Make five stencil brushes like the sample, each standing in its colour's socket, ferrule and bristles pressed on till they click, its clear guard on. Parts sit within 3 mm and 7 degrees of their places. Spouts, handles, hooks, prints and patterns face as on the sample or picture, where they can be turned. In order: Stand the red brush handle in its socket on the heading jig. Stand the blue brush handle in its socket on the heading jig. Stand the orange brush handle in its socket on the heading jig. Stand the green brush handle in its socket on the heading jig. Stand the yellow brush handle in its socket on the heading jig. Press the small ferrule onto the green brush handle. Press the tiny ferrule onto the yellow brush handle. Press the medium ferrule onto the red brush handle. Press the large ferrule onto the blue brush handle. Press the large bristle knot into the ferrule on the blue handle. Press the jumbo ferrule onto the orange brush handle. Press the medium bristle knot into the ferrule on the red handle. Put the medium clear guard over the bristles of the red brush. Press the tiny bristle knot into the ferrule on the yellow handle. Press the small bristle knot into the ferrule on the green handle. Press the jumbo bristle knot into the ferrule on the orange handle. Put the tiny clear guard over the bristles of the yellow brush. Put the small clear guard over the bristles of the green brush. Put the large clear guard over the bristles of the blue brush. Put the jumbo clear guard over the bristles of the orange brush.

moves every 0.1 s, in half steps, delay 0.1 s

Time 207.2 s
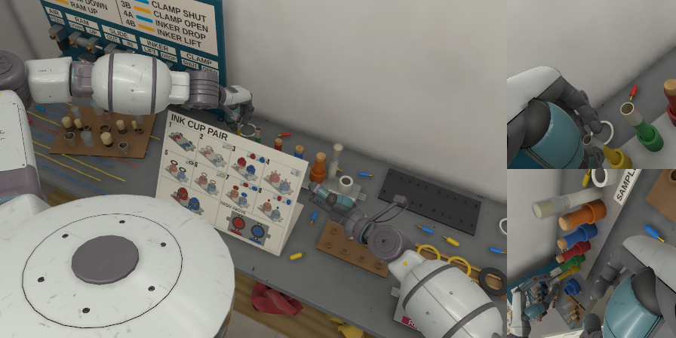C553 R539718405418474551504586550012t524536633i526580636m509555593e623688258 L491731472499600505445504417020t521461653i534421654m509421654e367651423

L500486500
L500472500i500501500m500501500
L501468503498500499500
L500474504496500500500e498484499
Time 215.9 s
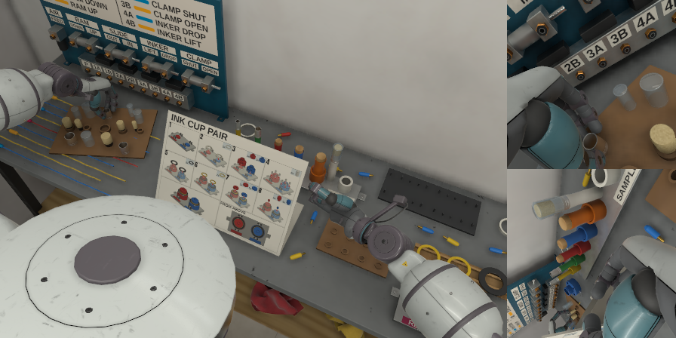C553 R539718405418474551504586550012t524536633i526580636m509555593e623689258 L377756508500600499464499407020t522463653i534422655m509423655e322663387

Lt500501500i500505500m500506500
Lt500498499i500501499m500501499
Lt500494498i499501499m500501498
Lt501489498i499502499m500502498
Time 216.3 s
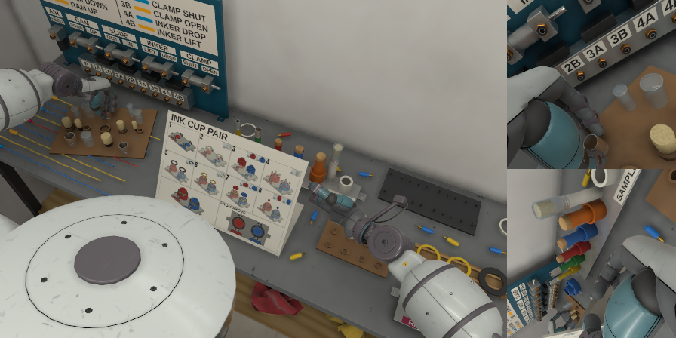C553 R539718405418474551504586550012t524536633i526580636m509555593e623689258 L377755508500600499464499407017t522463653i534425654m509426654e322663387

L500498500
L500484500i500504499m500504499
L500464500i499505498m500505498
L501440498
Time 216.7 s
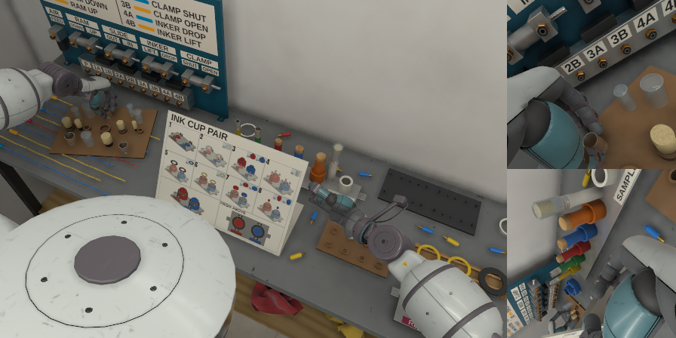C553 R539718405418474551504586550012t524536633i526580636m509555593e623689258 L377753508500600499464500407015t522461653i534425655m509426655e322663386

L502420496i499505499
L513410495
L528412490
L553432481
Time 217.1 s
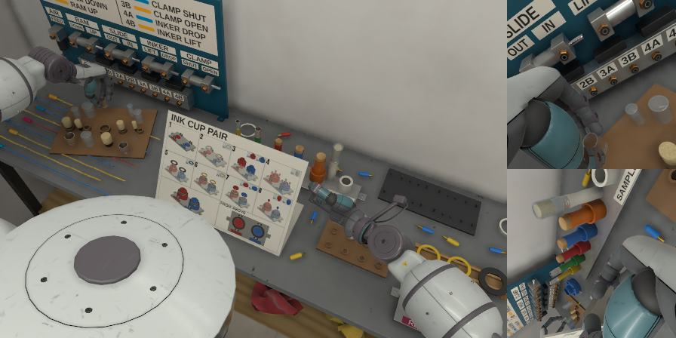C553 R538718405418474551504586550012t524536633i526580636m509555593e623689258 L379737507500600500464500407015t522461653i534425655m509426654e319663383

L574452473
L594468468
L602476465
L608482461
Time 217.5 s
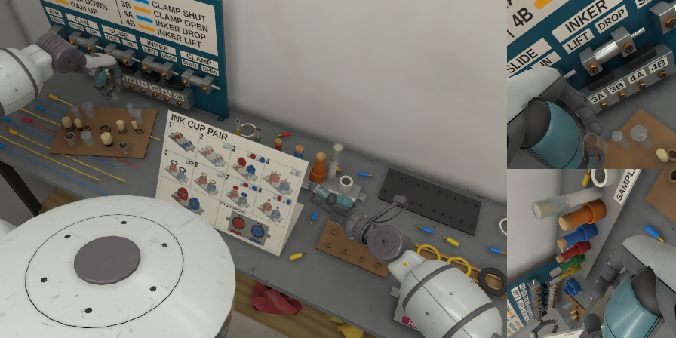C553 R539718405418474551504586550012t524536633i526580636m509555593e623689258 L398727501500600500464500407015t522461653i534425655m509426654e321662385

L610482461
L610482461
L610480461e529486538
Re500498500 L610482460e533478540
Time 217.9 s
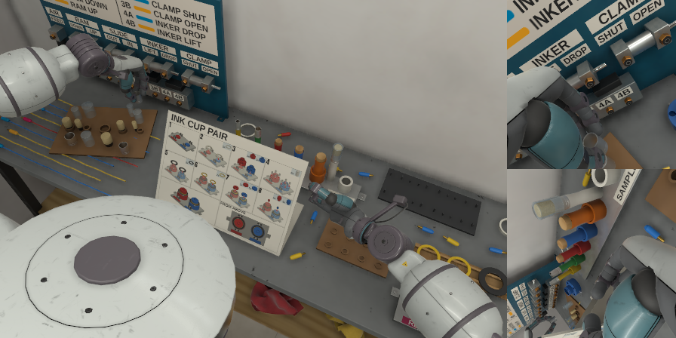C553 R539718405418474551504586550012t524536633i526580636m509555593e623689258 L418723493500600500464500407015t522461653i534425655m509426654e326660391

L610480460e538474544
L615480459e545474547
L615478459500502500500e550472551
L610484461e555474549
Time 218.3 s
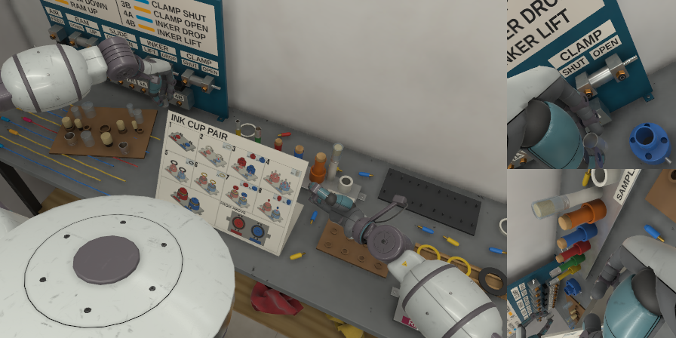C553 R539718405418474551504586550012t524536633i526580636m509555593e623689258 L441719485500600500464500407015t522461653i534425655m509426654e335654401

L610482461e559472551
L610480460e565472551
L608480459e570470551
L608480461e575470549
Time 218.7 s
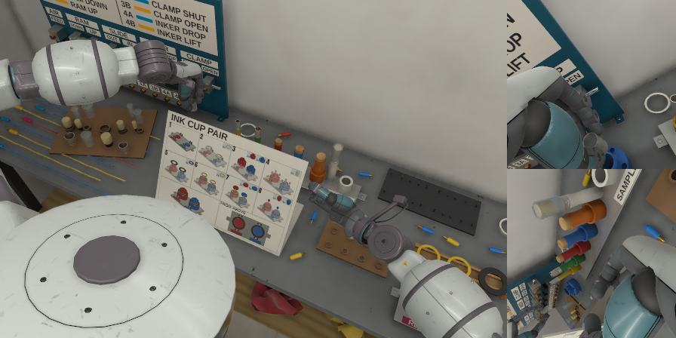C553 R539718405418474551504586550012t524536633i526580636m509555593e623689258 L466715476499600500464500407015t522461653i534425655m509426654e348648412

L610480461e579470549
L610482460e586472547
L610480460e588472544
L608482461e594470540
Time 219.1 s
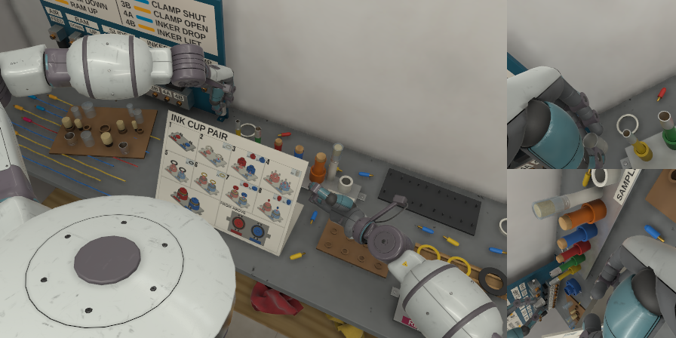C553 R539718405418474551504586550012t524536633i526580636m509555593e623689258 L486711469499600500464500407015t522461653i534425655m509426654e366642421

L608482461e596472536
L602484463e593476531
L593488465e589480525
L577508472e574492520
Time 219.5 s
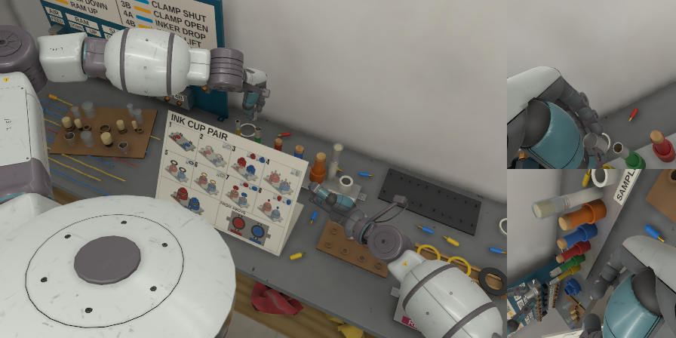C553 R539718405418474551504586550012t524536633i526580636m509555593e623689258 L510708460499600500464500407015t522461653i534425655m509426654e386637428

L562532476e562502517
L536554487
L515566495
L502562501
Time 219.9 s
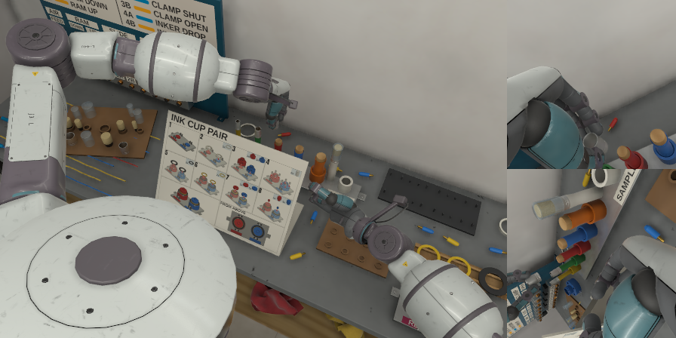C553 R539718405418474551504586550012t524536633i526580636m509555593e623689258 L519715457499600500464500407015t522461653i534425655m509426654e396640431

L500544500
L500520500t500491498m500504499
R501500498
L500500500
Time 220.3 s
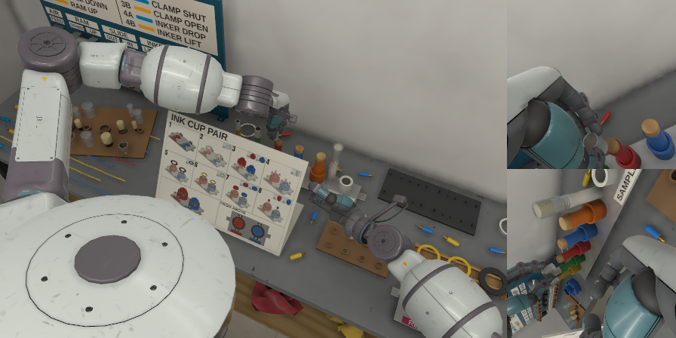C553 R539718405418474551504586550012t524536633i526580636m509555593e623689258 L519723457499600500464500407015t522461653i534425655m509426655e396643432

Le498494499
hold
L500498500
L500500500
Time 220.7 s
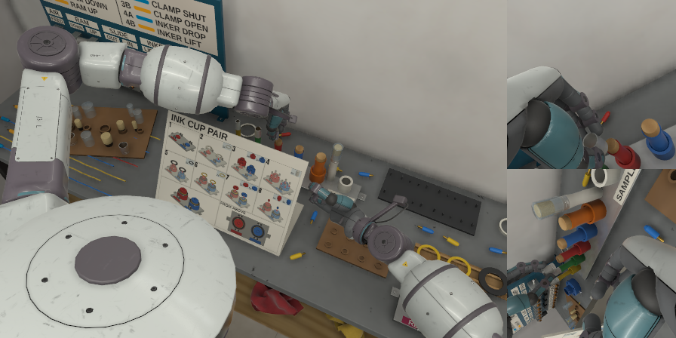C553 R539718405418474551504586550012t524536633i526580636m509555593e623689258 L519723457499600500464500407015t522461653i534425655m509426655e396642432

L506506500
L513512501
L516514503503500499500
L514514502
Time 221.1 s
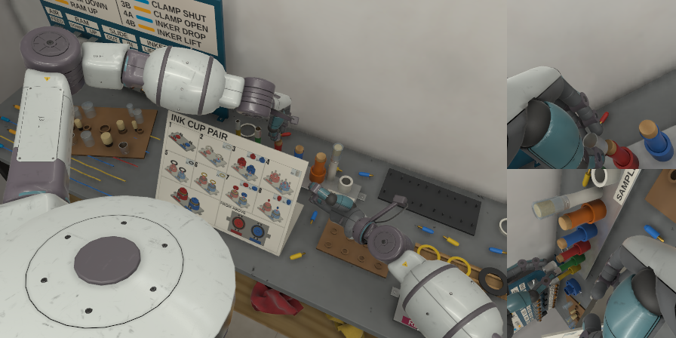C553 R539718405418474551504586550012t524536633i526580636m509555593e623689258 L521725458500600501464501407015t522461653i534425655m509426655e398643432

L508512501
L502512501
L500512500
L500512500
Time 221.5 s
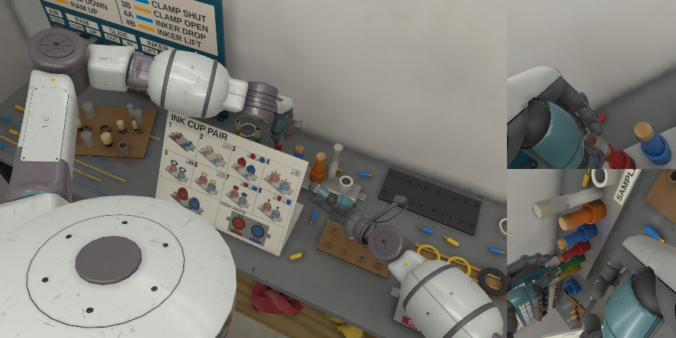C553 R539718405418474551504586550012t524536633i526580636m509555593e623689258 L522728458500600501464501407015t522461653i534425655m509426655e400645432

L500508500
hold
hold
hold
L500508500t502483495i499508497m499508497
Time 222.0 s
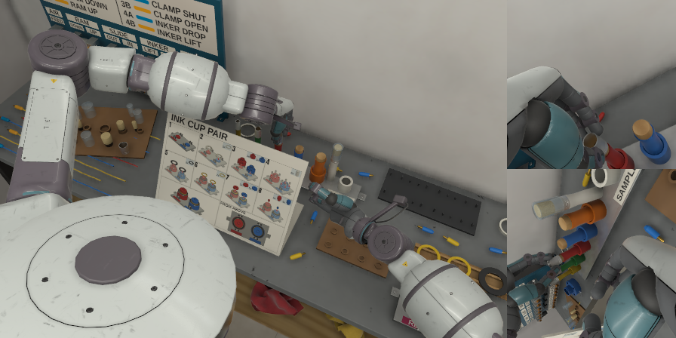C553 R539718405418474551504586550012t524536633i526580636m509555593e623689258 L522729458500600501464501407015t522461653i534425655m509426655e400645433

L500520500t503473490i498513495m499513494e508504501
L500532500t504468487i497516494m499515493e510510502
L500536500t504468487i497517494m499516493e506514502
L500538500
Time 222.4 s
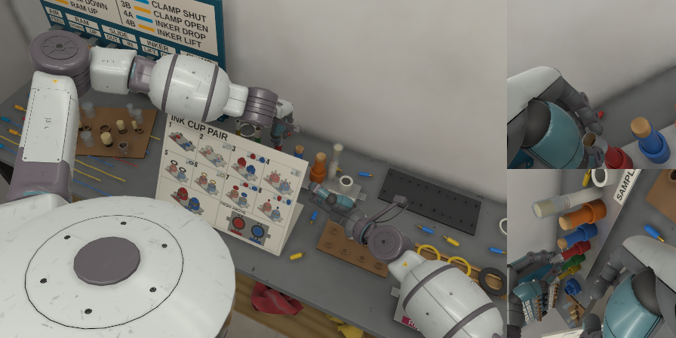C553 R538718404418474551504586550012t524536633i526580636m509555593e623689258 L522731458501600502464502407012t522459652i534426654m508426654e400646433

L499532502m499517492
L499518502
L499502502
L499494502
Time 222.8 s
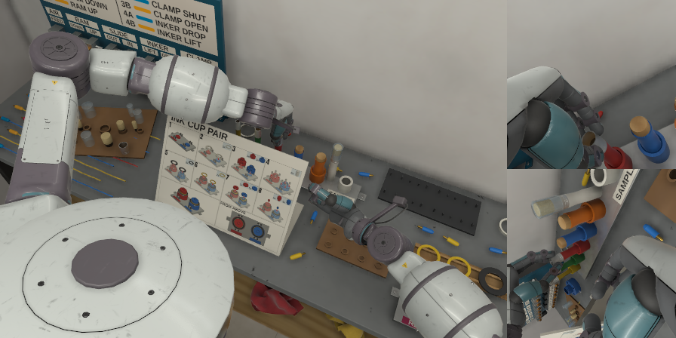C553 R539718404418474551504586550012t524536633i526580636m509555593e623689258 L522731457500600502463502407012t522458652i535426655m508426655e400646433

L499488502
L500488500
hold
hold
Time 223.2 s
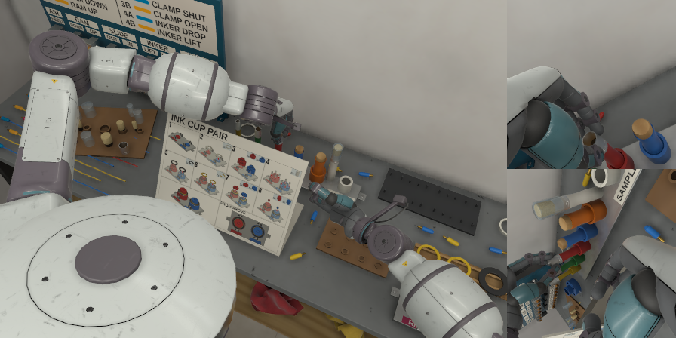C553 R539718405418474551504586550012t524536633i526580636m509555593e623689258 L522729457500600501464501407012t522458652i535426655m508427655e400646433

L500500500
hold
L500506500
L500510500
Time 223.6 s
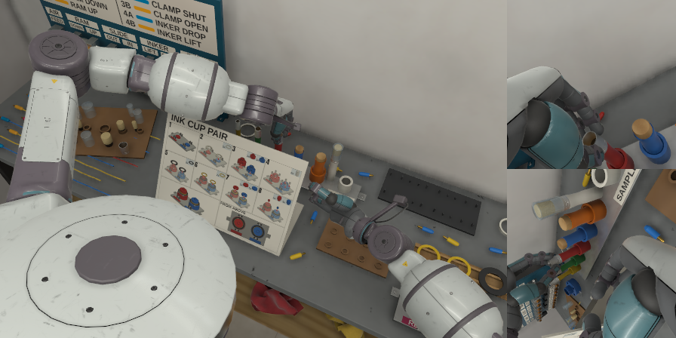C553 R539718405418474551504586550012t524536633i526580636m509555593e623689258 L522730458500600501464501407012t522458652i535426655m508427655e400646433

L500510500
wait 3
Lt501484495i498509497m500508496
Lt500499500i500501500m500501500
Lt500501500i500499500m500499500
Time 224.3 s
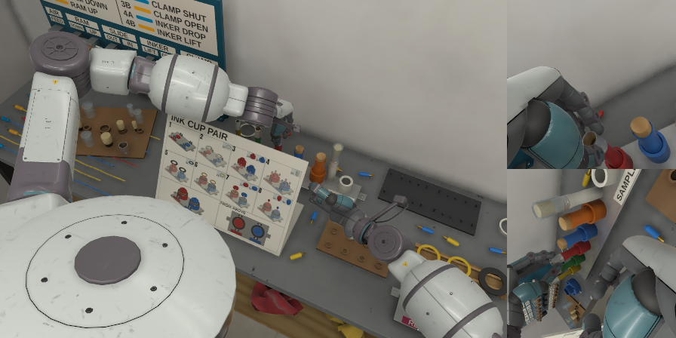C553 R539718405418474551504586550012t524536633i526580636m509555593e623689258 L522731458500600501464501407013t522459653i535425655m508426655e400647433

hold
Lt500500499i500499500m500499500
Li500499500
Lt500504500i500495500m500495500
Lt500509500i500490499m500489499
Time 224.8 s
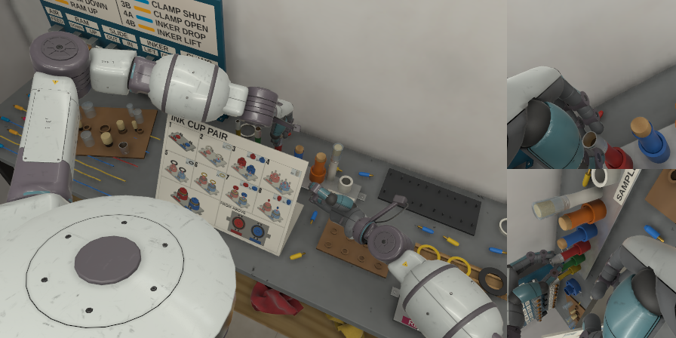C553 R539718405418474551504586550012t524536633i526580636m509555593e623689258 L522731458500600501464501407017t522461652i535423655m508424655e400647433

Lt500509501i499491499m501489499
Lt500505501i499495500m501494500
Li499499500m501499500
hold
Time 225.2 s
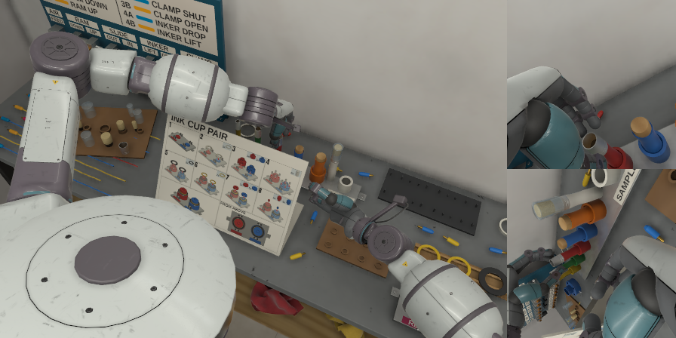C553 R539718405418474551504586550012t524536633i526580636m509555593e623689258 L522731458500600501464501407036t522470653i534414654m509414654e400647433

L500492500i500501500e503490499
L500476500e499480497
L500452500
L498432499
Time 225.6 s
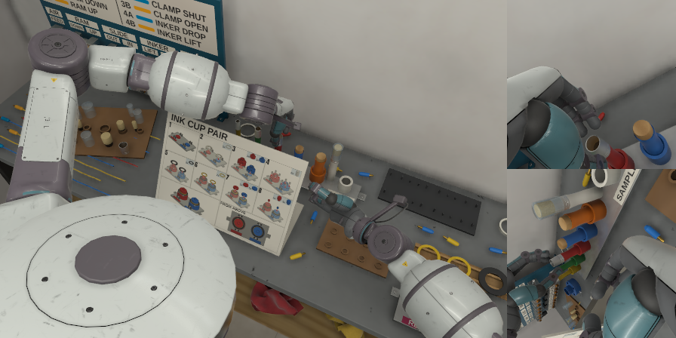C553 R539718405418474551504586550012t524536633i526580636m509555593e623689258 L522726458500600501464501407035t522470653i534414654m509414654e400643432

L489420506500498500500e484464491
L472418514499496502500e472462488
L452430526499492502500e455474488
L435452536500490500500e442490484
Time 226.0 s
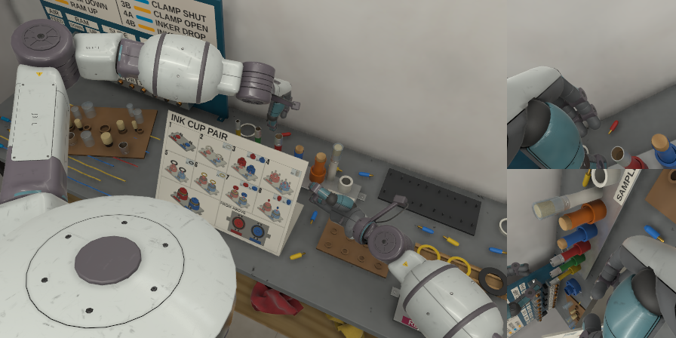C553 R539718404418474551504586550012t524536633i526580636m509555593e623689258 L517710460499600501466501406035t522470653i534415654m509414654e393637430

L418470546498486499500e430496481
L405478551498484499500e422504478
L397482550500482500500e419508475
L392492541499482502500e420514473
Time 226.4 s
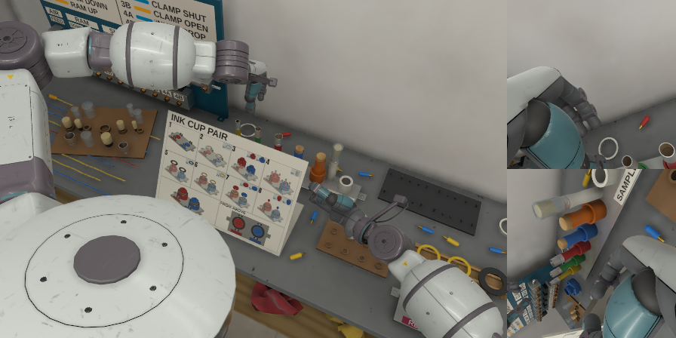C553 R539718405418474551504586550012t524536633i526580636m509555593e623689258 L498705470500600501477501403035t522470653i534415654m509414654e378637426

L391496532499482502500e422512469
L388504524500482500500e417520465
L386512519500482500500e417524461
L383516514500482500500e420524458
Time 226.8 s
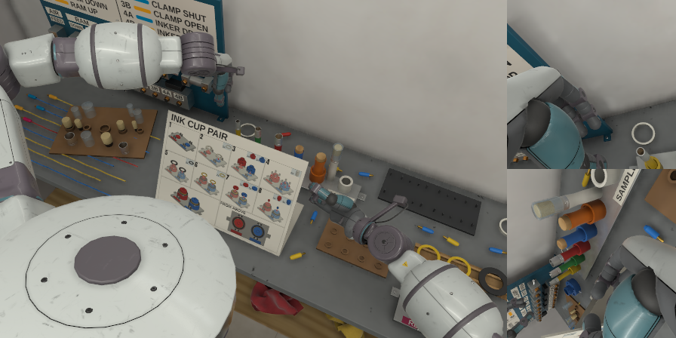C553 R539718405418474551504586550012t524536633i526580636m509555593e623688258 L475705476501600500490500401035t522470653i534415654m509414654e360641418

L385520510499480502500
L386516508499480502500
L387522507499482502500
L387522505499482502500
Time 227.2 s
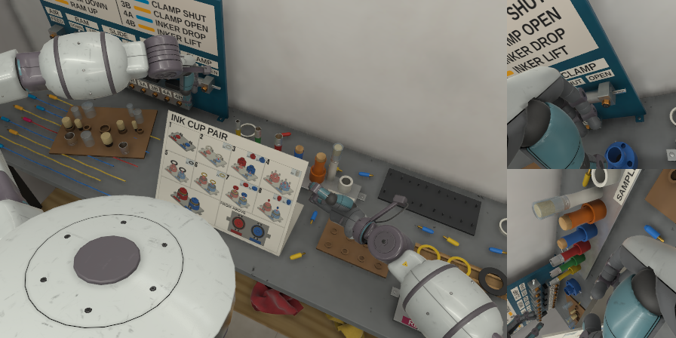C553 R539718405418474551504586550012t524536633i526580636m509555593e623689258 L451709477500600500503500400035t522470653i534415654m509414654e344648408

L387526500499482502500
L387530496500482500500
L390536488500482500500
L394540479499482502500
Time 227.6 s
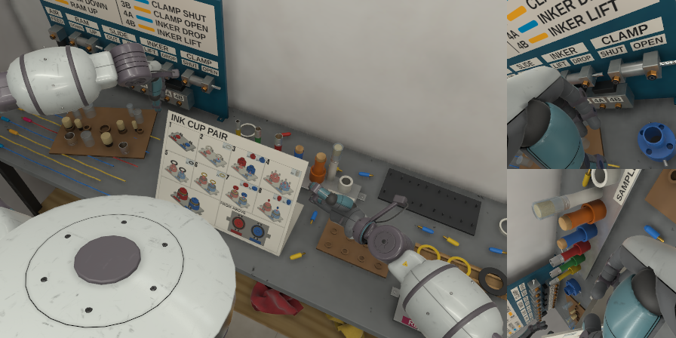C553 R539718405418474551504586550012t524536633i526580636m509555593e623689258 L427715476501600500516500401035t522470653i534415654m509414654e329657395

L397544472499484502500
L401550467500484500500
L408558466500484500500e453538426
L420566469499488502500e460536435
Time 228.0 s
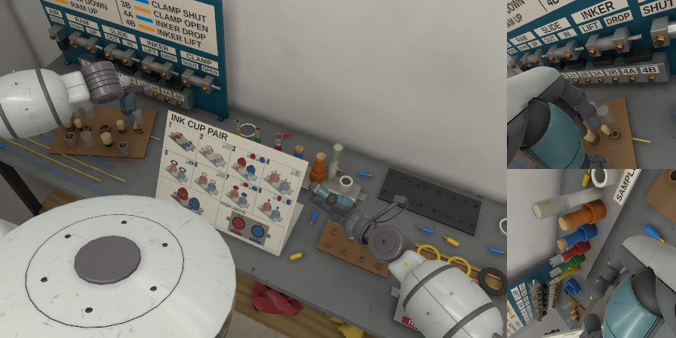C553 R539718405418474551504586550012t524536633i526580636m509555593e623689258 L407726470500600500528500404035t522470653i534415654m509414654e317664380

L440574477499490502500
L462580486
L482574492
L493554497500498500500
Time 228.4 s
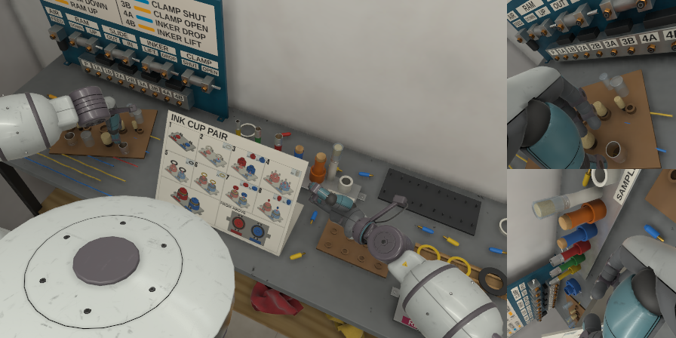C553 R539718405418474551504586550012t524536633i526580636m509555593e623689258 L398743466500600500532500405035t522470653i534415654m509414654e314667373

L498532499
hold
hold
hold
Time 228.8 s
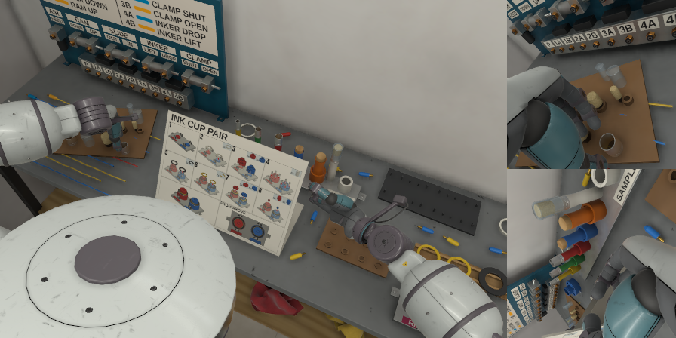C553 R539718405418474551504586550012t524536633i526580636m509555593e623689258 L397745466500600500533500406035t522470653i534415654m509414654e314667374

hold
L505504509
L511510515
L511518515
L507524509
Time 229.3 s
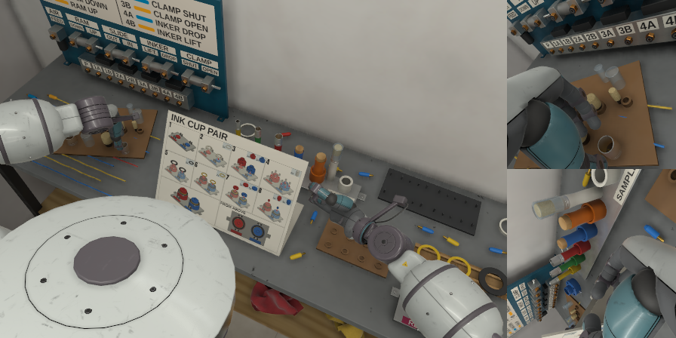C553 R539718405418474551504586550012t524536633i526580636m509555593e623689258 L399747468500600500533500406035t522470653i534415654m509414654e316666377

L502532505
L501534503
L500532500
L500524500
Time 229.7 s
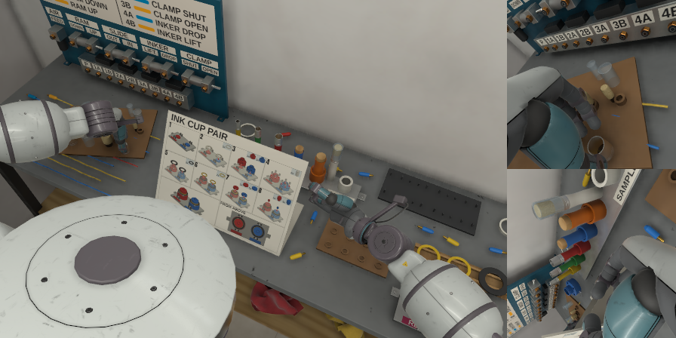C553 R539718405418474551504586550012t524536633i526580636m509555593e623689258 L399753469500600499533500406035t522470653i534415654m509414654e317665380

L500514500
hold
hold
hold
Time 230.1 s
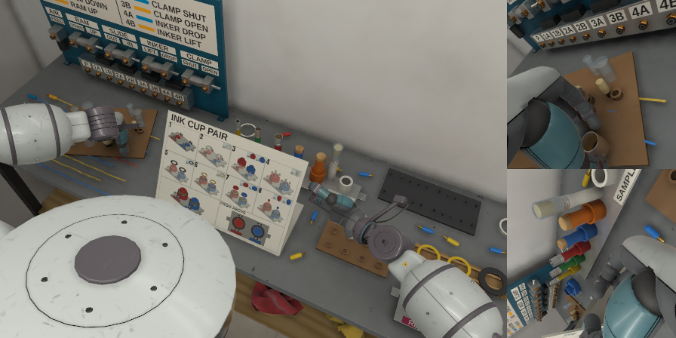C553 R539718405418474551504586550012t524536633i526580636m509555593e623689258 L399756469500600500533500406035t522470653i534415654m509414654e318665380

Lt500496500i500503500m500503500
Lt500495500i500504500m500504500
Lt500495500i500504500m500504500
Lt500496500i500504500m500504500
Lt500496500i500505500m500504500
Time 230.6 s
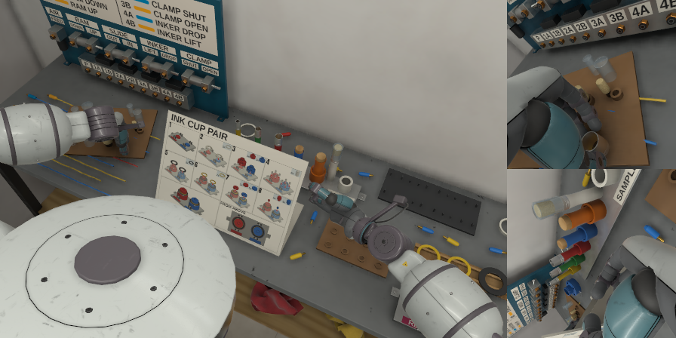C553 R539718405418474551504586550012t524536633i526580636m509555593e623689258 L399756469500600500533500406025t522464653i534419654m509419654e318665380

Lt500496500i500505500m500504500
Lt499500500i500502500m500505500
Lt500498499m501500500
Lt500493498i499502499m500501499
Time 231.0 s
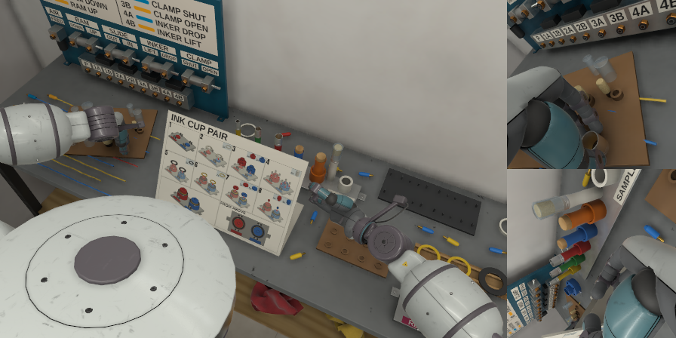C553 R539718405418474551504586550012t524536633i526580636m509555593e623689258 L399755469500600500533500406022t522464654i534422655m509422655e318665380

Lt501490498i499503499m500501499
L500492500t500493498
L500478500m500503499
L500454500
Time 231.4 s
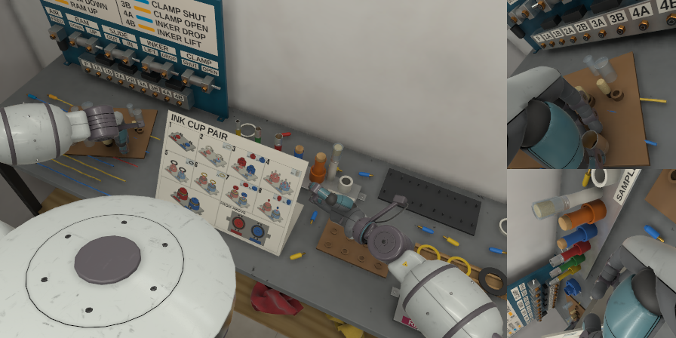C553 R539718405418474551504586550012t524536633i526580636m509555593e623689258 L399754469500600500533500406020t522462653i534422655m509421654e317665380

L500432500t500493499
L506418500500502500500i499504499
L517412505m500504499
L537420509500504500500t501492498i499505499
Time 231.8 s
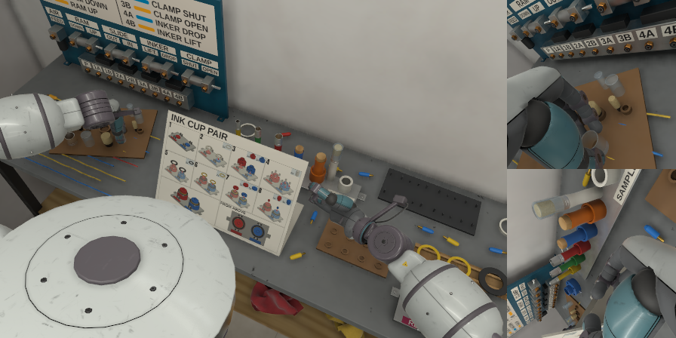C553 R539718404418474551504586550012t524536633i526580636m509555593e623689258 L400738469500600500532500405020t521462653i534422655m509421654e316665377

L560438517500506500500t501491497m500504498
L579458523499510502500
L595472527499512502500t501491498
L605480524500512500500
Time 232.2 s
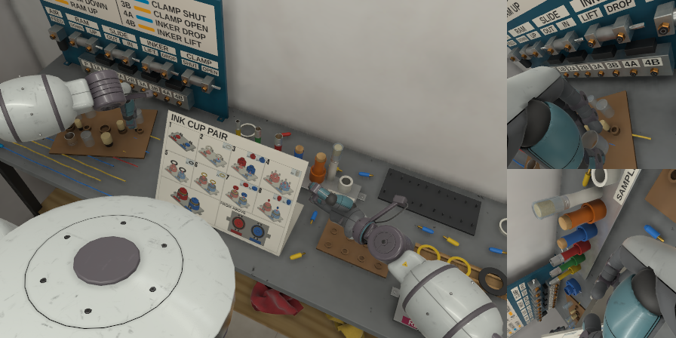C553 R539718405418474551504586550012t524536633i526580636m509555593e623689258 L416728473500600500526500403020t522462653i534422655m509421654e324661389

L608482522500512500500e565470577
L609482515500512500500e569466573
L612478508500512500500e571464569
L610480501500514500500
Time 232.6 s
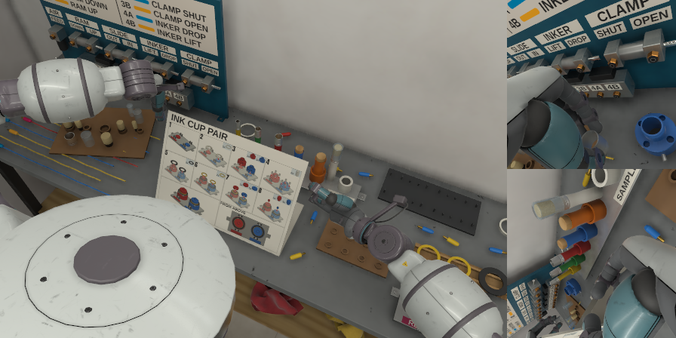C553 R539718405418474551504586550012t524536633i526580636m509555593e623689258 L441723477499600500517500401020t522462653i534422655m509421654e338654404

L612480493500514500500
L611478488501514498500
L610480486501512498500e577472550
L608480485501512498500e578472546
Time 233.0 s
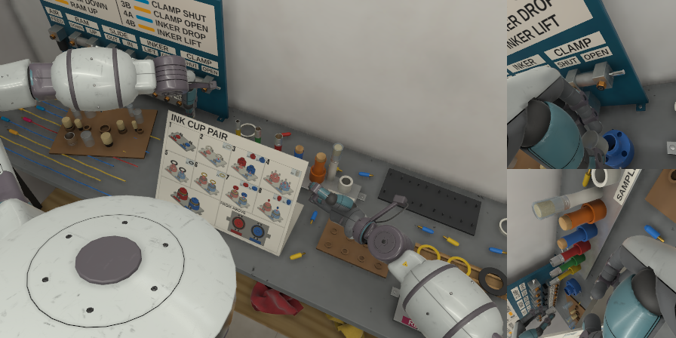C553 R539718405418474551504586550012t524536633i526580636m509555593e623689258 L461720475499600500508500400020t522462653i534422655m509421654e354649415

L611478484501514498500e582472543
L610482481500514500500
L609478483500514500500
L608480480500514500500e584480533
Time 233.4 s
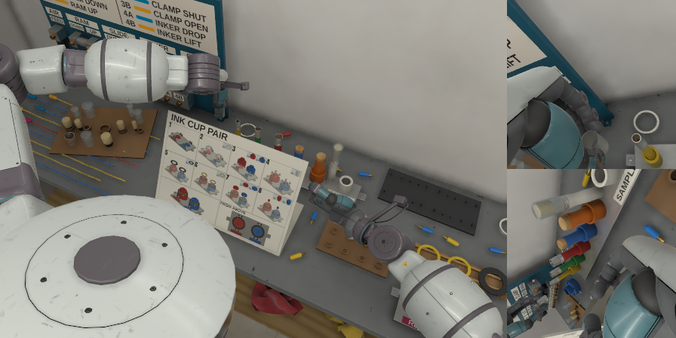C553 R539718405418474551504586550012t524536633i526580636m509555593e623689258 L487715471499600500497500400020t522462653i534422655m509421654e371644424

L606480475501514498500e588478528
L605478466501512498500e583478524
L603478461501512498500e587482521
L602482454500514500500e584482518
